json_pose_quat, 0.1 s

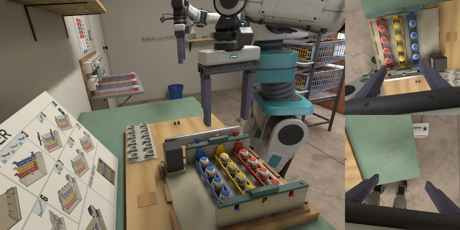R 430 -95 246, 0 0 -100, 0 -100 0, 128. L 267 510 182, 0 -1 -100, 94 35 0, 90. Base. Camera 323 987 396, 15 -91 -39, -99 -13 -7
{"right": {"position": [0.430, -0.095, 0.246], "rotation": [0.000, 1.000, 0.000, 0.000], "gripper": 0.128}, "left": {"position": [0.267, 0.510, 0.182], "rotation": [0.002, 0.570, 0.821, -0.003], "gripper": 0.090}, "base": [0.000, 0.000, 0.000]}

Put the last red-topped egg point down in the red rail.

{"right": {"position": [0.430, -0.095, 0.247]}, "left": {"position": [0.272, 0.513, 0.184], "rotation": [0.000, 0.570, 0.821, 0.000], "gripper": 0.119}}
